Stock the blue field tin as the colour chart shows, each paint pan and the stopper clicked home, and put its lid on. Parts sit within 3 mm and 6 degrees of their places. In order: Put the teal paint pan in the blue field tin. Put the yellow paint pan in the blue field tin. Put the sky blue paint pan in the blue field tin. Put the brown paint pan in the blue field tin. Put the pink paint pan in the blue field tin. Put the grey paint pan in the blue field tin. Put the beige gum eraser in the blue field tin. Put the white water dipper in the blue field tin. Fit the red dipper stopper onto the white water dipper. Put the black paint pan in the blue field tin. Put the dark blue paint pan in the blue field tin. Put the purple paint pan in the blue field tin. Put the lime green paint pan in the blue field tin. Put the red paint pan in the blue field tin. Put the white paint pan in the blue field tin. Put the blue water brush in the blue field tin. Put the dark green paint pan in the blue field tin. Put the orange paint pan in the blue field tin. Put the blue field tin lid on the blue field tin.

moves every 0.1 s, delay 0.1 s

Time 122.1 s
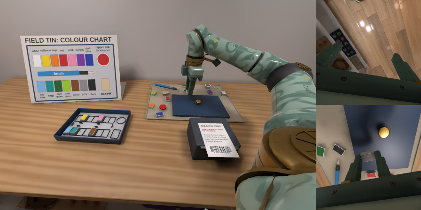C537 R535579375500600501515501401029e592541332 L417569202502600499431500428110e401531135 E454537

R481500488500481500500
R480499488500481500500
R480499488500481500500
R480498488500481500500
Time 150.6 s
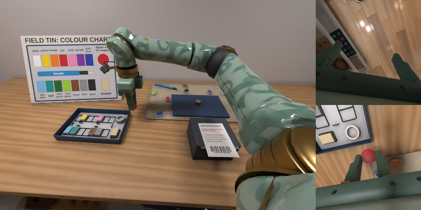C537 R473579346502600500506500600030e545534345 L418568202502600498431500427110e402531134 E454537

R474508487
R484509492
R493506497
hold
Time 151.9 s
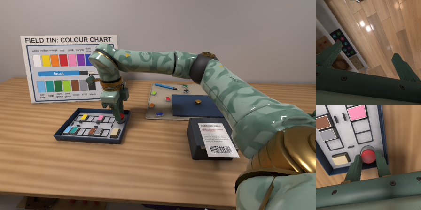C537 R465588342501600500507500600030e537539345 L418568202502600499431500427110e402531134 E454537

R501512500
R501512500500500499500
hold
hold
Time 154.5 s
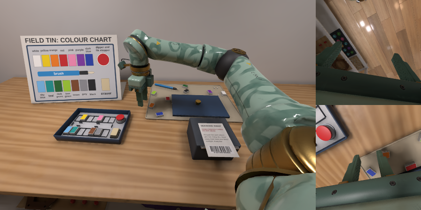C537 R491581361500600500534500594036e563536344 L418568202502600499431500427110e402531134 E454537

R544499531501513499500
R544500531501513500500
R544500531500513500500
R544500531500513499500
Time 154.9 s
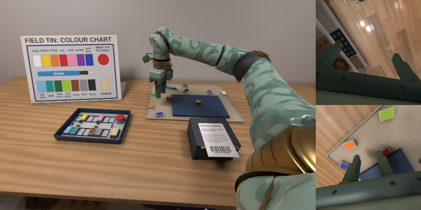C537 R510581375500600500552500586036e575536341 L418568202502600499431500427110e402531134 E454537

R544501531500513499500
R543503530501513500500
R541504529501512500500
R539505528501511500500
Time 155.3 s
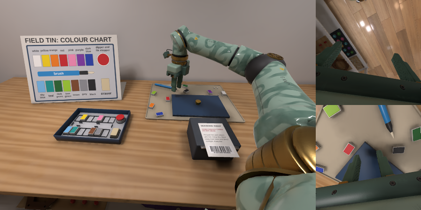C537 R529582388501600500567500574036e581537338 L418568202502600499431500427110e402531134 E454537

R529506521500509499500
R519506513500506499500
R509503506
R503501502501501500500
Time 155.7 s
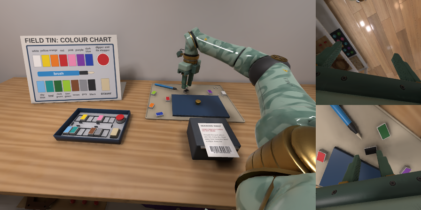C537 R540584396501600499576500566036e582538338 L418568202502600499431500427110e402531134 E454537

hold
hold
hold
hold
R499507500
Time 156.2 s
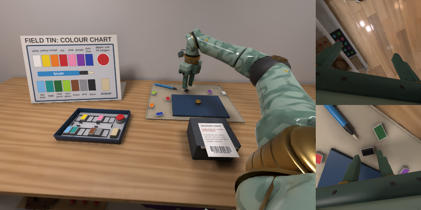C537 R540584396501600500576499565036e582538338 L418568202502600499431500427110e402531134 E454537

R499514500
R499514500500499500500
R500510500
R500505500
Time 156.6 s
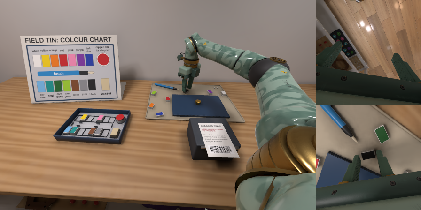C537 R540589396501600500575499566036e582540338 L418568202502600499431500427110e402531134 E454537

hold
hold
R500499500500500500465
hold
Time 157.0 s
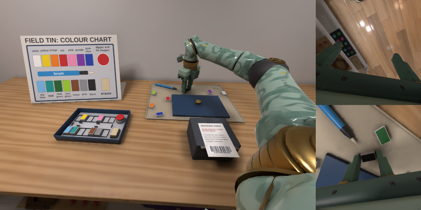C537 R540590396501600500575499566036e582540338 L418568202502600499431500427110e402531134 E454537

hold
R501499499
R501498499
R500491499
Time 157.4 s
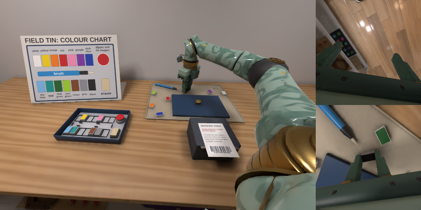C537 R540590396501600500575499566029e582540338 L418568202502600499431500427110e402531134 E454537

R499484499
R493483494500498500500
R486484487500495500500
R475487478500492500500
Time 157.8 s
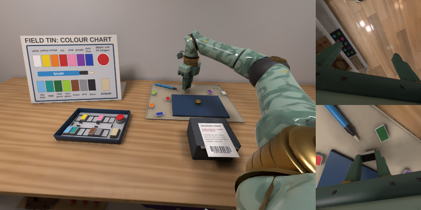C537 R538584395501600500574499568029e582538338 L418568202502600499431500427110e402531134 E454537

R466489471500491500500
R461492467500490500500
R459494466499489500500
R459495465499489500500e485494506
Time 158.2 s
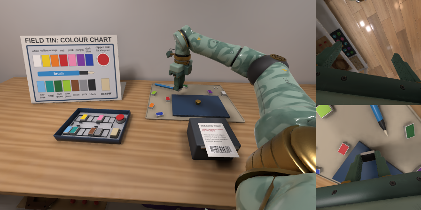C537 R523580382501600501564498577029e579537339 L418568202502600498431500427110e402531134 E454537

R459496465499490500500
R458497465499490501500
R458498465499489500500
R459498465499489500500
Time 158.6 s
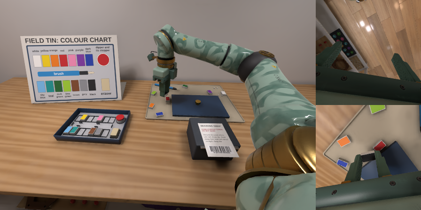C537 R505579368501600501551499586029e570536342 L417568202502600498431500427110e402531134 E454537

R459499465500489501500
R459499466500489501500
R459500465499489500500
R459501465499489500500
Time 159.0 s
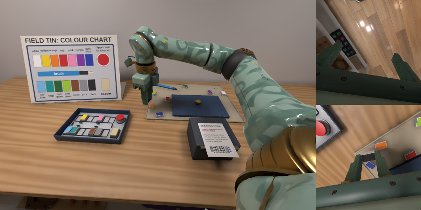C537 R487579353501600501536499593029e555535345 L417568202502600498431500427110e402531134 E454537

R459501466500490501500
R459501466500490501500
R460503466500489500500
R461505467500490500500
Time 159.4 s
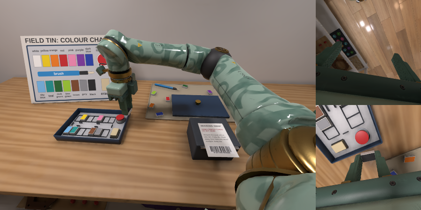C537 R469579338502600501520499598029e537534344 L417568202502600498431500427110e402531134 E454537

R464505470499491501500
R474506478499493501500
R483506486500495501500
R492504494
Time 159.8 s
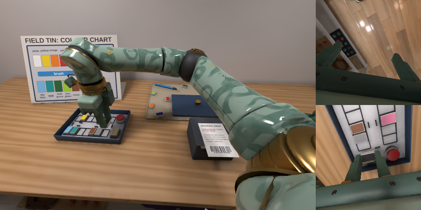C537 R456582327502600500508500600029e525535342 L418568202502600498431500427110e402531134 E454537

hold
R501500500
hold
hold
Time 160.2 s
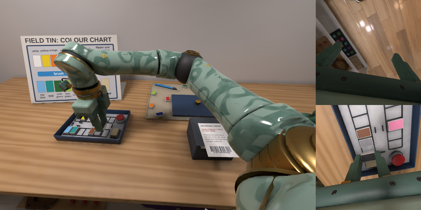C537 R454583326501600500507500600029e524536341 L417568202502600499431500427110e402531134 E454537

hold
R500508500500499499500
R499516500
R499515500
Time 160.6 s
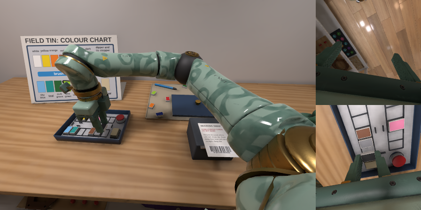C537 R454587326502600500506500600029e524538341 L417568202502600499431500427110e402531134 E454537

R500510500
R501506500500500500500
R502504500
R501505500
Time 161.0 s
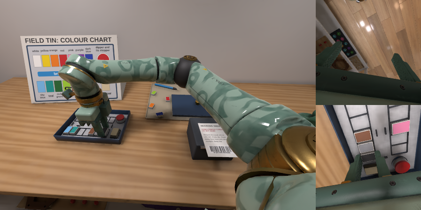C537 R454590326502600500506500600029e524540341 L417568202502600499431500427110e402531134 E454537

R500507499
R500509499
hold
R500503500
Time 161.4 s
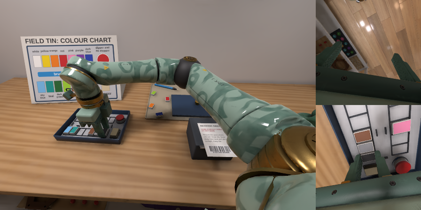C537 R454591326502600501506499600029e524540342 L417569202502600499431500427110e401532135 E454537

R500497500
R500495500
hold
hold
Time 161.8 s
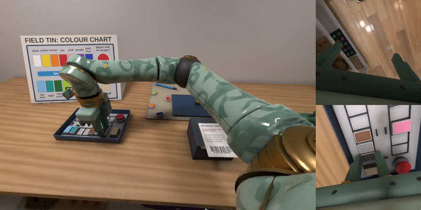C537 R454590326502600500506500600029e524539341 L418568202502600499431500427110e402531134 E454537

R501498499
hold
R501500499
R500502500500500500510
R500501500500500500504
R501499499
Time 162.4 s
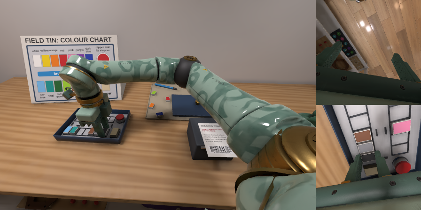C537 R454590326502600500506499600039e524540341 L417568202502600499431500427110e402531134 E454537

R501491499
R502483500500501500504
R506481503500505500500
R513485506500511500500
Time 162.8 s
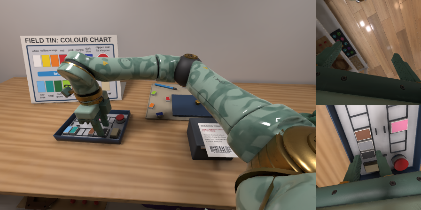C537 R455586326502600500508500600037e525537342 L417568202502600499431500427110e402531134 E454537

R520489508500515500500
R524492511500517500500
R526495512500518500500
R527496512500518500500
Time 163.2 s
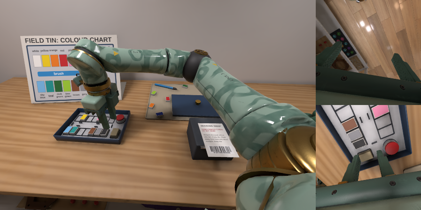C537 R463581330502600500530499595037e535536344 L417568202502600499431500427110e402531134 E454537

R527497512500518500500
R527498512500518500500
R527499513500518500500
R527499513500518500500
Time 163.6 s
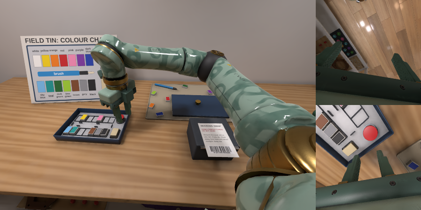C537 R475581336501600500555500583037e547537345 L417568202502600499431500427110e402531134 E454537

R527500512500518500500
R527501512500518500500
R527501512500518499500
R526501512500518499500
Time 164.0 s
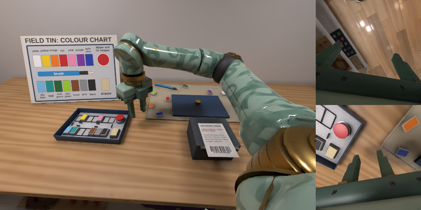C537 R486581341500600500575500566037e559539345 L417568202502600499431500427110e402531134 E454537

R527502512500518500500
R527503512501518500500
R526504512501518500500
R523504511500516500500
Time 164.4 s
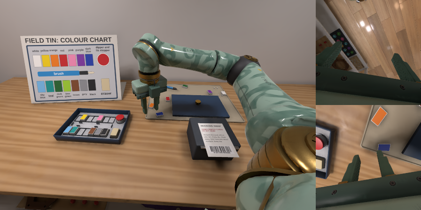C537 R497582346501600500590499543037e570540342 L417568202502600499431500427110e402531134 E454537

R517505508500512500500
R510505504500508499500
R504503501500504499500
hold
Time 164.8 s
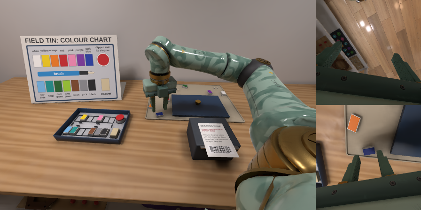C537 R504584349501600500596499528037e574541341 L417568202502600499431500427110e402531134 E454537

R501500500
hold
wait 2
R499507500
R499514500500501501500
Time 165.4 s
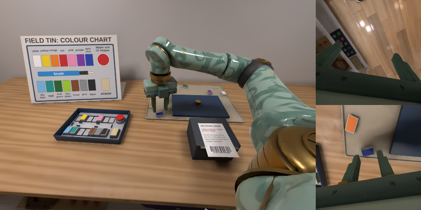C537 R504585350501600500596499527037e574542341 L417568202502600499431500427110e402531134 E454537

R500514500
R501510500
R500505500
hold
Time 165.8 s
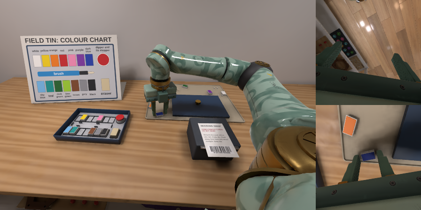C537 R504590350501600500596499526037e575543341 L417568202502600499431500427110e402531134 E454537

hold
R500500499500500500463
hold
hold
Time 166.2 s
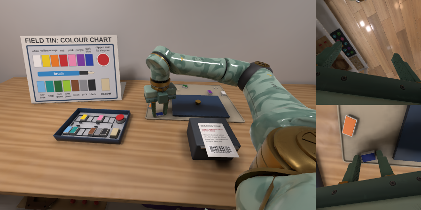C537 R503590350501600500596499526029e575543341 L417568202502600499431500427110e402531134 E454537

R501499500
R501498500
R500491500
R499484499500498500500
R494481498500492500500
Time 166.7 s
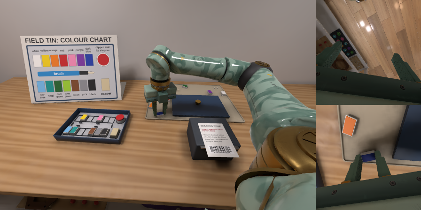C537 R503588350500600500596500527029e575542341 L417568202502600499431500427110e402531134 E454537

R488482498500487500500
R482486497501484500500
R477489497501482500500
R475492496500482500500
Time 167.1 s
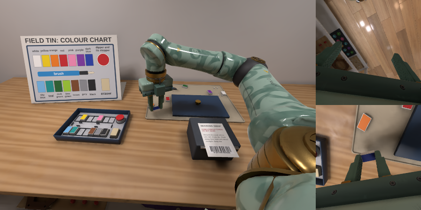C537 R497581349500600501589499546029e567539343 L417568202502600499431500427110e402531134 E454537

R475494496500483500500
R475496496500483500500
R475497496500482500500
R474497496500482501500
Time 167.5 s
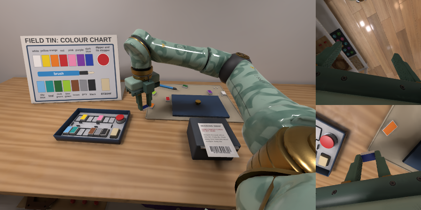C537 R486579347501600500574499567029e556537345 L417568202502600498431500427110e402531134 E454537

R474498496500483501500
R474499496500483500500
R474499496500482500500
R474500496500482501500
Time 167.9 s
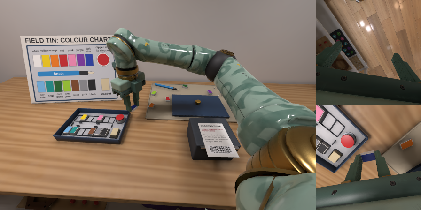C537 R475579346501600500554500584029e545535345 L417568202502600498431500427110e402531134 E454537

R475501496501482501500
R475502496501482500500
R475502496500483500500
R476504496500484500500
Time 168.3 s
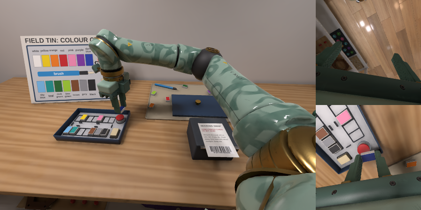C537 R464580344501600500529499596029e534534344 L417568202502600499431500427110e402531134 E454537

R479506496500485501500
R485507497500488501500
R492506498500492501500
R497503500500496500500
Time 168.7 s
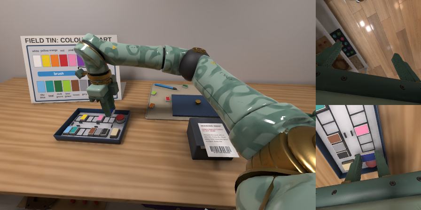C537 R456582343501600500509500600029e528535342 L418568202502600499431500427110e402531134 E454537

hold
hold
hold
R500508500
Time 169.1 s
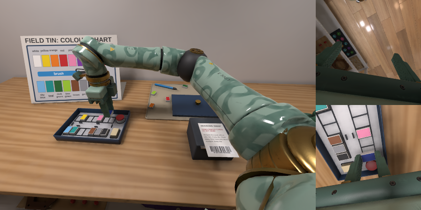C537 R455583343501600500507500600029e527535342 L417568202502600499431500427110e402531134 E454537

R500516500501500500500
R500515500
R500510500
R501506499
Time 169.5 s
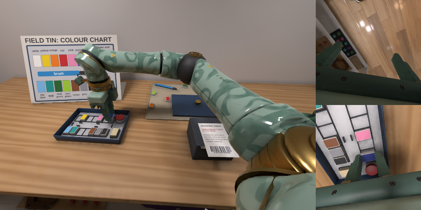C537 R455588343501600501507499600029e527538342 L418568202502600499431500427110e402531134 E454537

R502505499
R501505500
R500507500
R500509500
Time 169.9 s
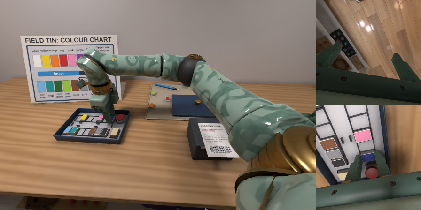C537 R455590343501600501507499600029e527539343 L417568202502600499431500427110e402531135 E454537

hold
R500502500
R500496500
R500495500
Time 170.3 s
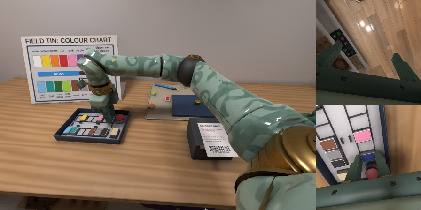C537 R455591343501600501507499600029e527539343 L417569202502600498431500427110e402531134 E454537

hold
R501497499
hold
hold
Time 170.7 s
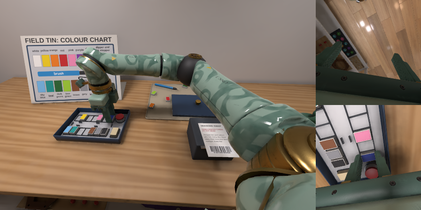C537 R455590343501600501507499600029e528538342 L418568202502600499431500427110e402531134 E454537

R500499499
R500501499500500501510
R500501500500500501504
R501499500
R501492500
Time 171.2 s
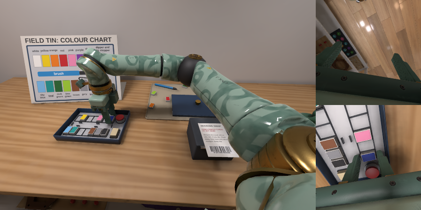C537 R455590343501600501507499600033e528539343 L417568202502600499431500427110e402531134 E454537

R502484500500500500504
R508483502
R516487506
R530490512500499500500
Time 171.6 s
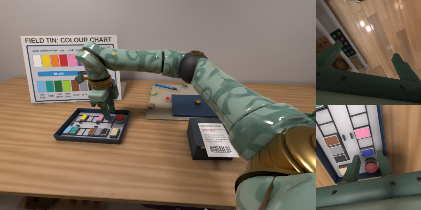C537 R457585344500600501507499600037e531535343 L417568202502600499431500427110e402531134 E454537

R541492518500498500500
R548494521500497500500
R550496521500497499500
R551497522500498499500
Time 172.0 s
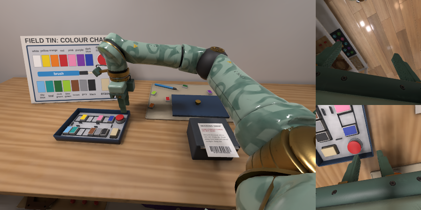C537 R475582351500600501504499600037e550534345 L417568202502600499431500427110e402531134 E454537

R551497522500498499500
R551498522500498499500
R551499522500497500500
R551499522500497500500
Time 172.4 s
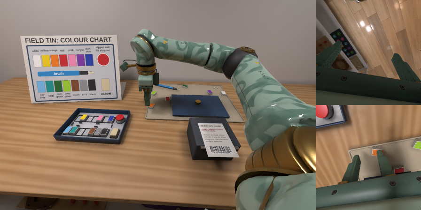C537 R497581361500600501500499600037e569535342 L417568202502600499431500427110e402531134 E454537

R552499522500498499500
R551500522500498499500
R551500522500498499500
R551500522500498499500
